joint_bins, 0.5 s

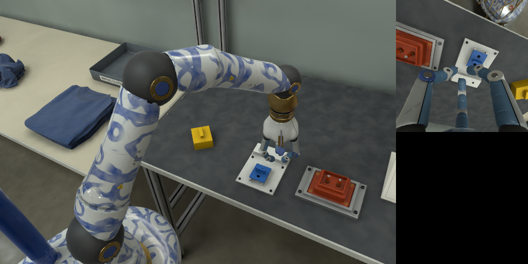R joints -3 31 -14 90 8 59 -112, 559 -64 116, 1 -1 -100, -15 99 -1, 22, tips 0 -18 146, 16 9 147, -17 9 147. Torso joints 529. Base. Camera 51 -419 810, 41 59 -69, 75 -65 -10

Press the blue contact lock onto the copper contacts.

126 128 140 152 124 102 106 39 128 128 128 128 128 128 128 128 128 128 128 128 128
